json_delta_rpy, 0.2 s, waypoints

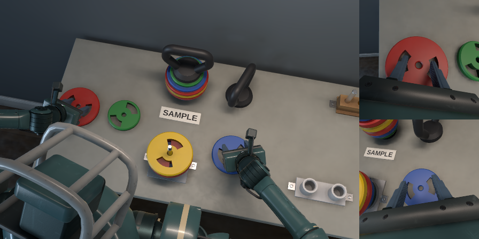R 398 -318 75, 60 23 -77, 37 -93 1, 56. L 458 192 16, 61 -18 -77, -28 -96 1, 49. Base. Camera -74 -231 1335, 38 7 -92, 19 -98 1

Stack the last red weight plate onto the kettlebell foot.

{"right": {"rotation": {"roll": 0.2, "pitch": 0.0, "yaw": 0.2}}, "left": {"position": {"x": 0.0, "y": 0.1, "z": 17.0}, "rotation": {"roll": 0.0, "pitch": 0.0, "yaw": 0.4}, "grip": 0.35}, "base": {"forward": -0.3, "left": 0.2, "turn_left": 0.0}}
